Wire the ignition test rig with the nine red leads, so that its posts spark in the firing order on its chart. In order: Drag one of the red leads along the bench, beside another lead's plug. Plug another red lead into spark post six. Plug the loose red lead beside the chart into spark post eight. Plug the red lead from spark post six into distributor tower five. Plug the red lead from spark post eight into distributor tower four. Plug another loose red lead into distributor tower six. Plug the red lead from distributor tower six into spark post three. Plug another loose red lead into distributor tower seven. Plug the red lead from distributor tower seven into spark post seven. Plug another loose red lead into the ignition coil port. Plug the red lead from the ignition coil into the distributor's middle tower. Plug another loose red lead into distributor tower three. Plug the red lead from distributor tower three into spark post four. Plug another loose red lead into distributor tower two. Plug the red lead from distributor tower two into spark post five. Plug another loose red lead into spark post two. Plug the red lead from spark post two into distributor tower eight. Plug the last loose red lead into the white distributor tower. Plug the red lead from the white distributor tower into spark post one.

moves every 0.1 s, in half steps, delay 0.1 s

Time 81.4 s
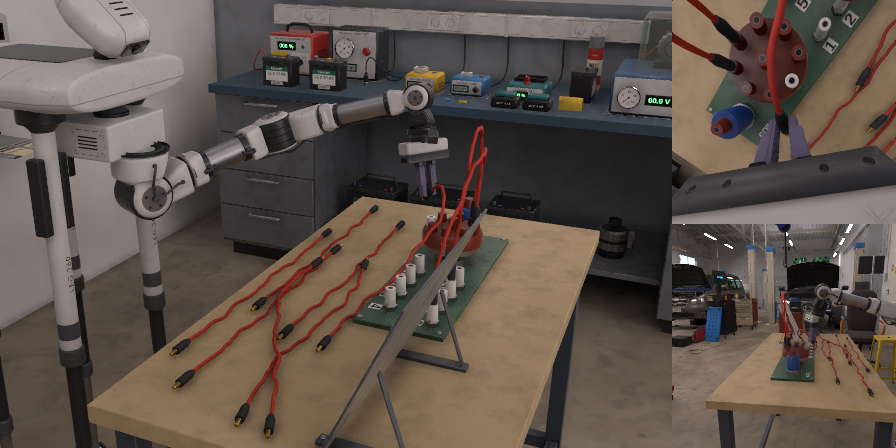C522 R557658694514597479411503455014e465626722

R503486435480466487500
R505486439481466485500
R506488443481466482500
R508492447479466481500
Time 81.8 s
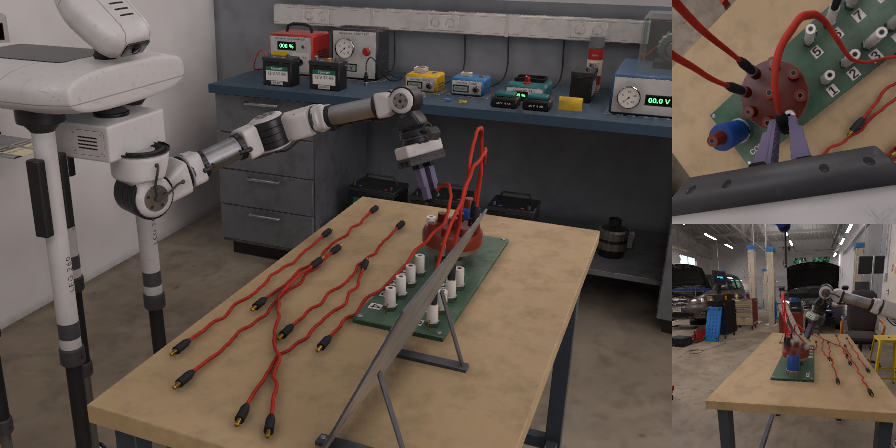C522 R558655681529591471424504435014e461627728

R509492454481468480500
R512494460482468478500
R513494463483470477500
R513496468485470475500
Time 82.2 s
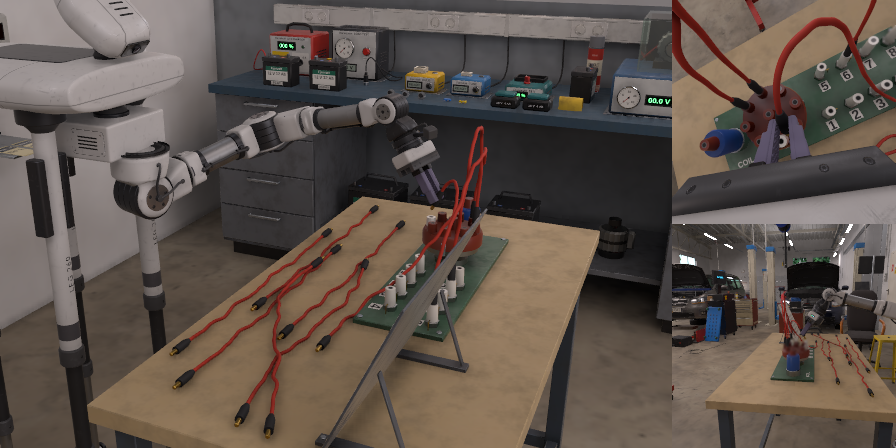C522 R561653672549582469442504419014e457628733

R513496471486470474500e484506518
R515496475486470474500
R516498474486470474500
R523496478486470474500
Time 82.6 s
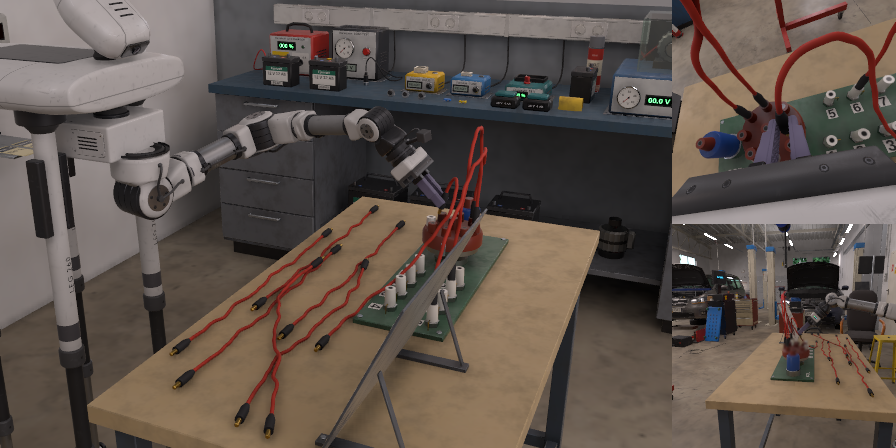C522 R563652667568569474460505408014e454629736

R530500479485470475500
R543502483486474477500
R552504488491478481500
R546504494494486486500
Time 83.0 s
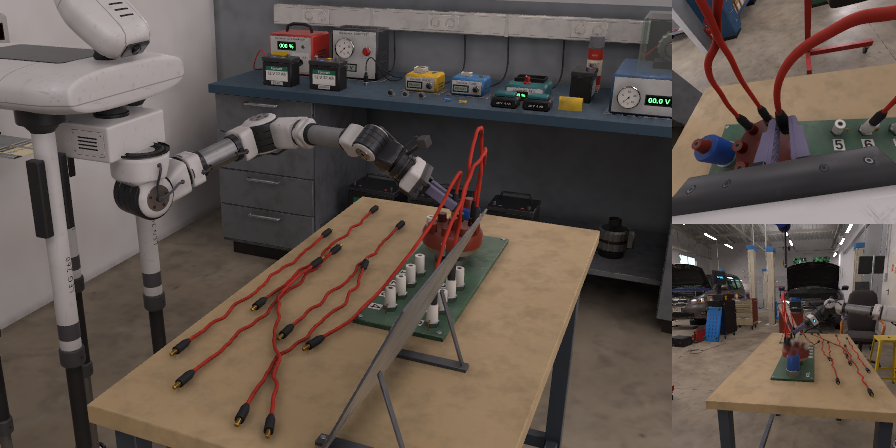C522 R570652663582554483479501402014e456630735

R532502497495490490500
R517502499
hold
hold
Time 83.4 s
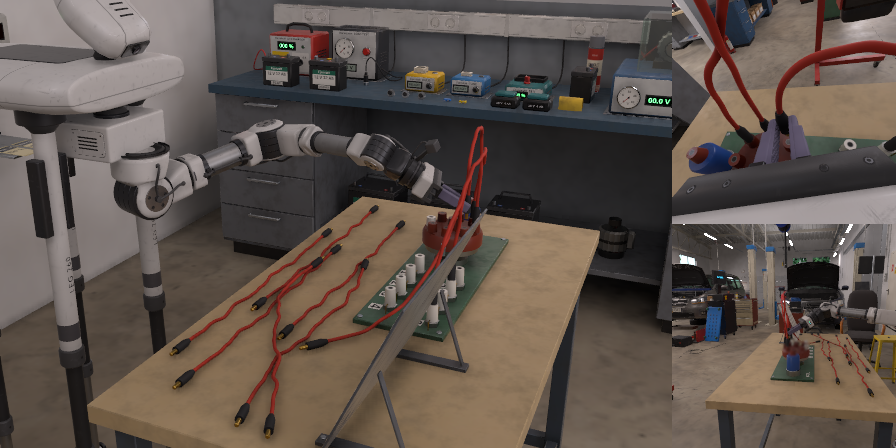C522 R576653662586549487485500401014e460633731

hold
hold
hold
hold
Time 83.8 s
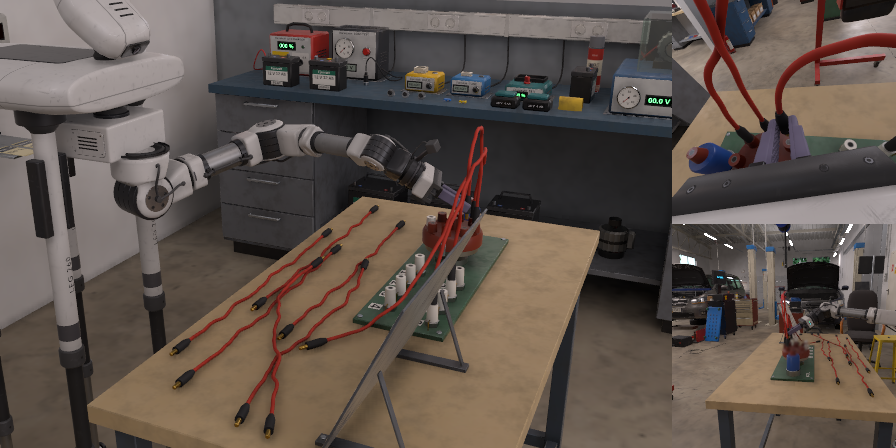C522 R576653662586549487485500401014e460633731

hold
hold
hold
hold
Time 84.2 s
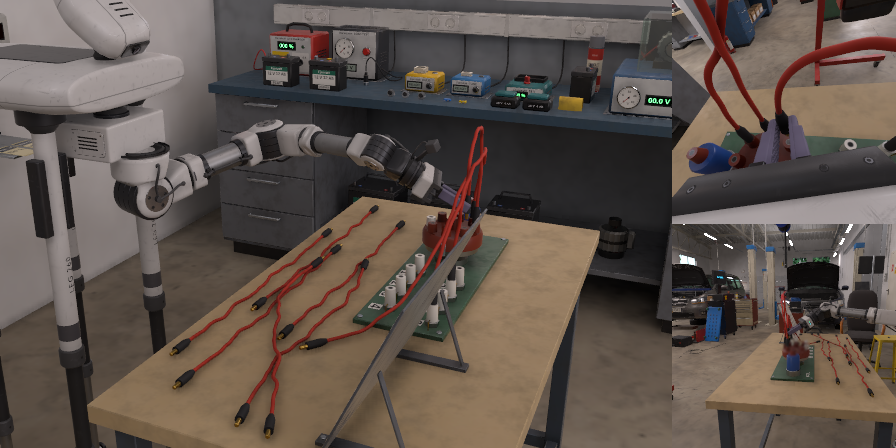C522 R576653662586549487485500401014e460633731

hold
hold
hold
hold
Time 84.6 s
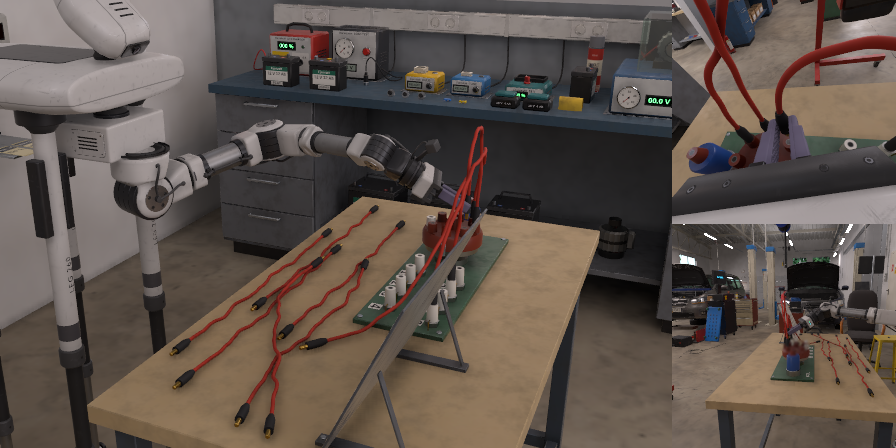C522 R576653662586549487485500401014e460633731

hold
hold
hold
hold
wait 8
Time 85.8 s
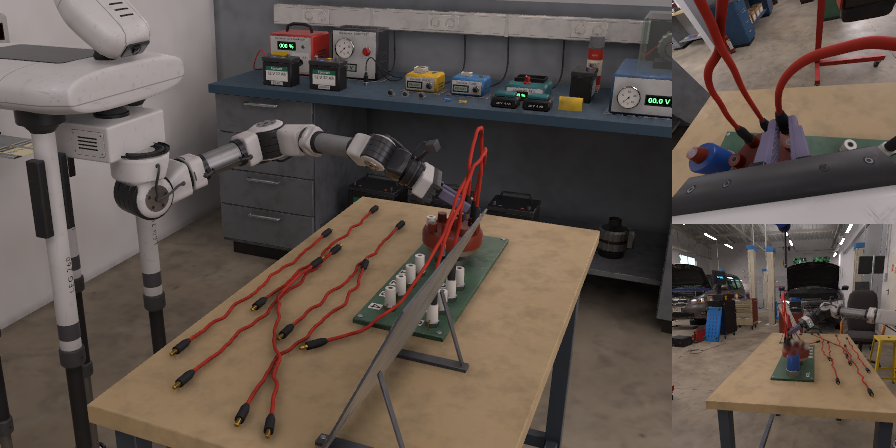C522 R576653662586549487485500401014e460633731

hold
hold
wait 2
R499510504497500500500
R497520506496500499500
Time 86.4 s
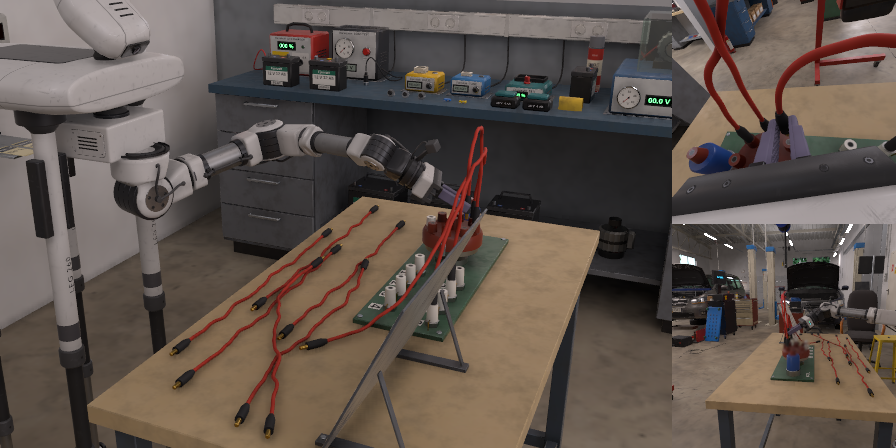C522 R576653662586549487485500401014e460633731

R497526506496500499500
R497524503
R499520501
R500516500
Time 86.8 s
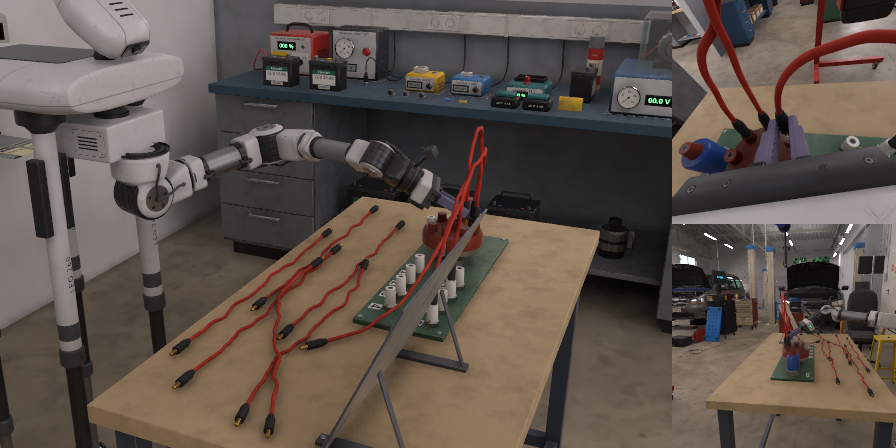C522 R576657663586548486485498401014e459637733

R500516500
R499518499
R500524500
R501526501
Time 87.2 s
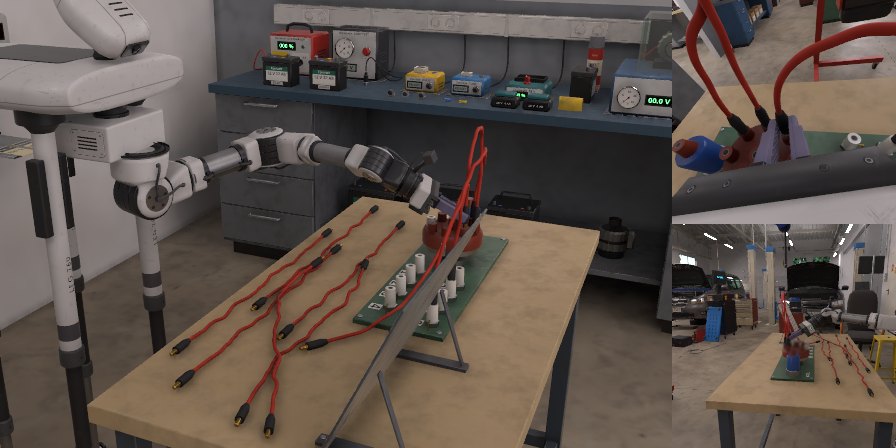C522 R575660663587548486485498401014e459639733

R501524501
R501528501
R501530501
hold
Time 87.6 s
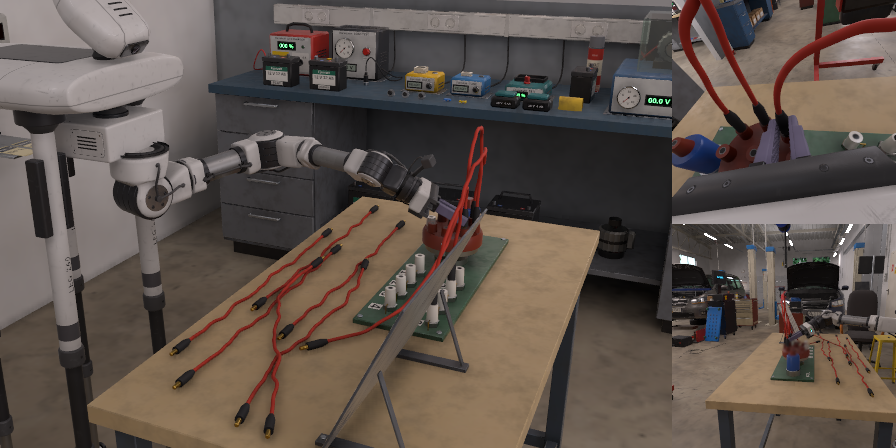C522 R575662663587546485485498401014e459641734

R501510501
R501498501
R501496501
hold
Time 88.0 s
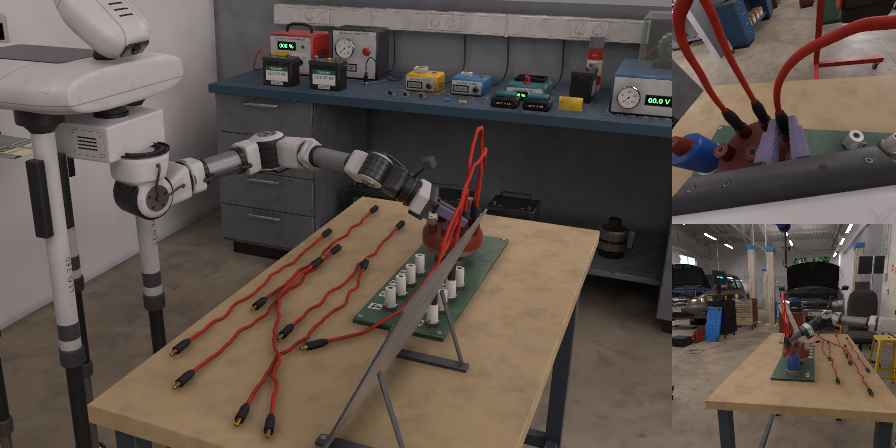C522 R575662663587548486485498401014e459640733

hold
R501496501500500500513
hold
hold
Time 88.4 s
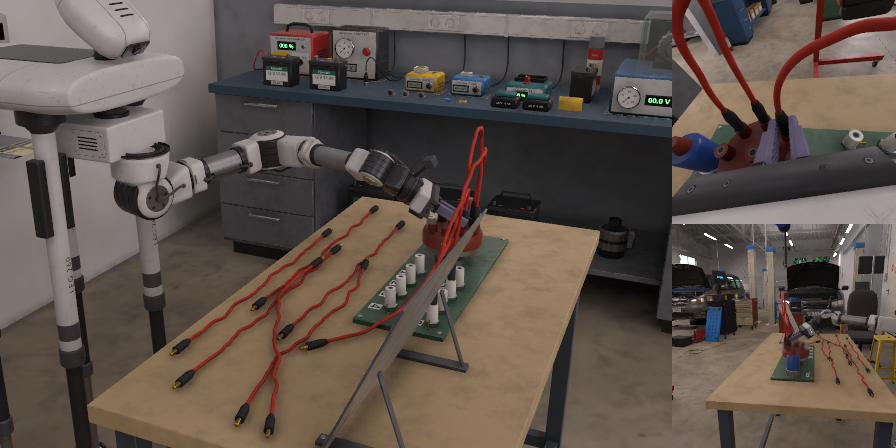C522 R576662663586549485485498401014e459640733

R500496500
Re501496499
hold
R500500500
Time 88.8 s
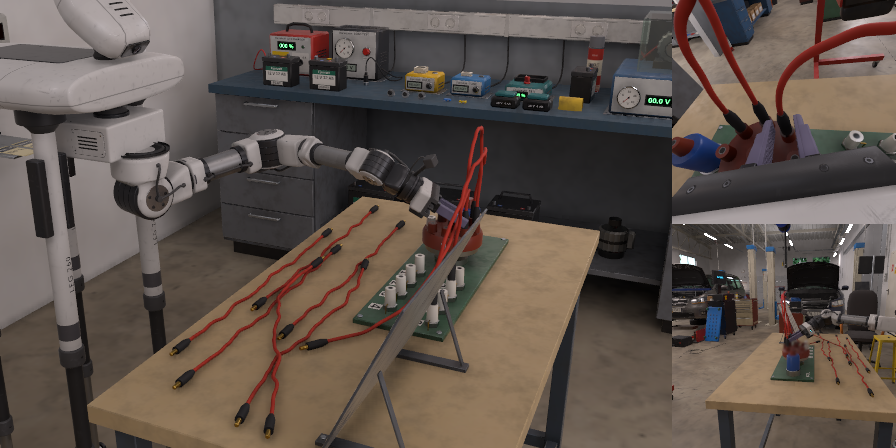C522 R576662663586549486485498401027e459639733

hold
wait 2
R482492502500498506500
R462486503501496514500
R440486497504496522500
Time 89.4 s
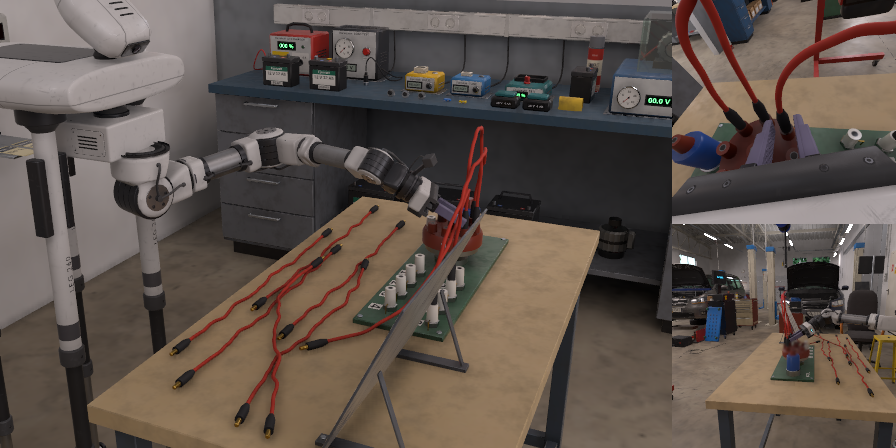C522 R574661663585551486486497401027e459639733

R429498486504496531500e489448498
R419510469504494537500e499450486
R416520458506492541500
R413526450507492542500
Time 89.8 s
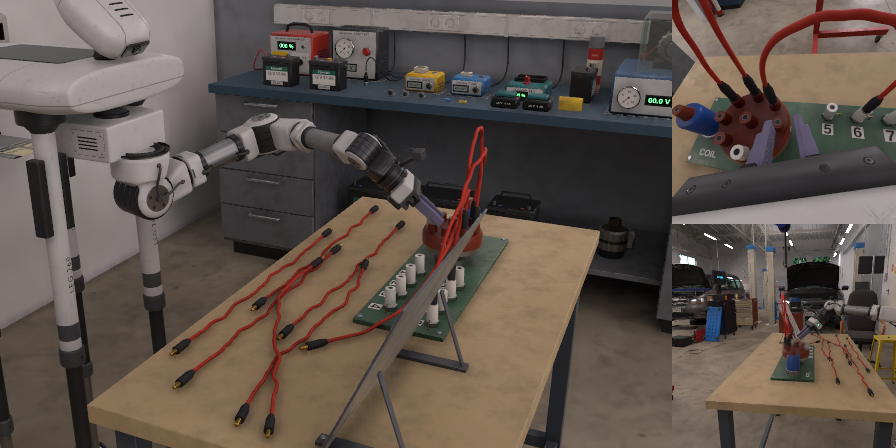C522 R559661660573568490490497401027e457630733

R413528447507492542500
R412524439505490542500
R414522431503488541500
R416522423500486541500
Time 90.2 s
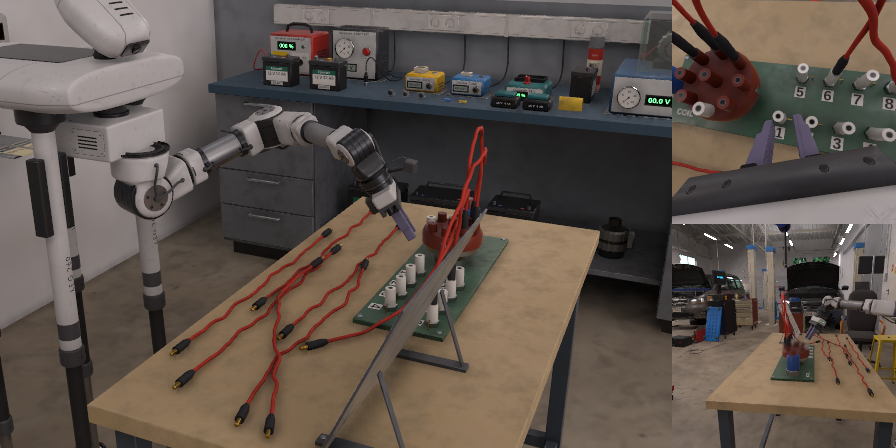C522 R542666648552586497496498400027e461624726

R419520414499484540500
R424516406499480537500
R429514400499480534500
R435512397497478533500
